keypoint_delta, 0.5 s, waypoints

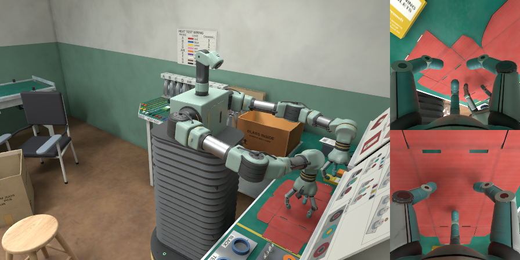R 464 771 909, 0 100 0, -37 0 93, 79, tips 0 -48 147, 41 24 146, -41 24 146. L 648 707 1026, -5 99 -13, 60 -7 -79, 48, tips 0 32 133, 28 -16 133, -27 -16 133. Base. Camera 801, 1 41 91, 100 -1 0

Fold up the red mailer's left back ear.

R488522510502500496498500504t500500500i500500500m500500500 L500525500500500500500500500t500500500i500500500m500500500 B501500500
